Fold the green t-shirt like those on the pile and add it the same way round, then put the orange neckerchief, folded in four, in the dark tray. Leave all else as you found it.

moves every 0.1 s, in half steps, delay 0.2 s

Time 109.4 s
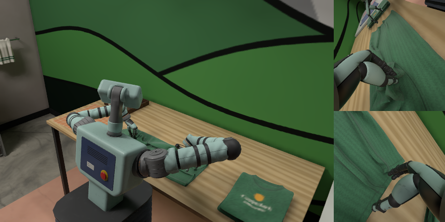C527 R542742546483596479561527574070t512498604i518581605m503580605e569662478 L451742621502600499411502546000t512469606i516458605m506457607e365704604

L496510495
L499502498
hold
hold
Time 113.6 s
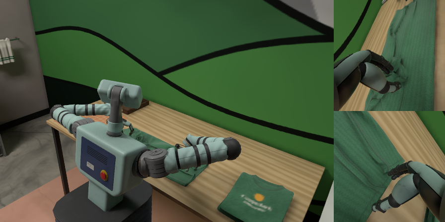C527 R542742546483596479561527574070t512498604i518581605m503580605e569662478 L443732614502600500401502487029t513481604i518439605m504439605e348686595

L495502504500470500500t500501500
L495502504502470499500
L494502507500470500500i500500499
L493502505501470502500
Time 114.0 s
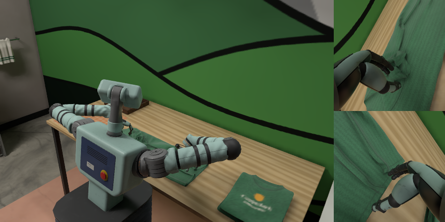C527 R542742546483596479561527574070t512498604i518581605m503580605e569662478 L442733616501600500406501465029t513481604i518439606m504439605e347684594

L493502505501470502500
L495502504500470500500
L495502504500472500500
L495502504501474502500
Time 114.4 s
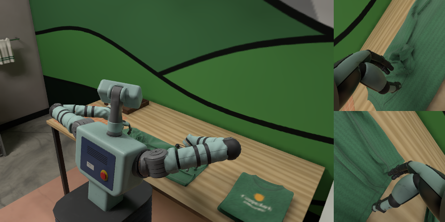C527 R542742546483596479561527574070t512498604i518581605m503580605e569662478 L441735618501600500419501442030t513482604i518439605m504439605e348684594

L495500504501476502500
L494500502500478500500
L496500501500480500500
L496498501500484500500
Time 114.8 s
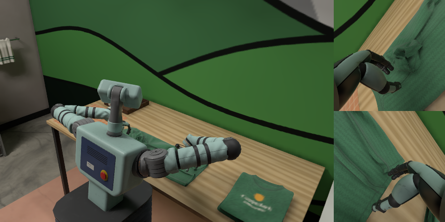C527 R542742546483596479561527574070t512498604i518581605m503580605e569662478 L440736619500600500430500429030t513482604i518439605m504439605e349685596

L498498501
hold
hold
L508498499
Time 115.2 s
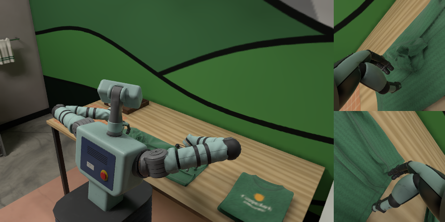C527 R542742546483596479561527574070t512498604i518581605m503580605e569662478 L439736619500600500436500423030t513482604i518439605m504439605e350686596

L519498499
L525498499
L528498500
L530500499
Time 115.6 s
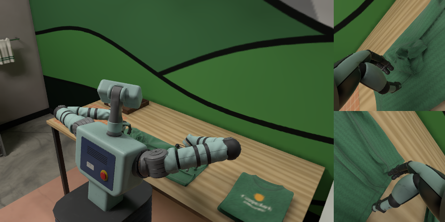C527 R542742546483596479561527574070t512498604i518581605m503580605e569662478 L442736620500600500436500423030t513482604i518439605m504439605e352689598

L532500498
L532502498
L532504498
L530506499
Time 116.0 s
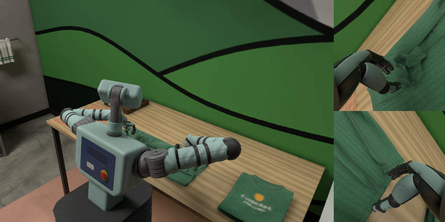C527 R542742546483596479561527574070t512498604i518581605m503580605e569662478 L450737620500600500436500423030t513482604i518439605m504439605e360697603

L530506499
L528510500
L525514499
L519518499
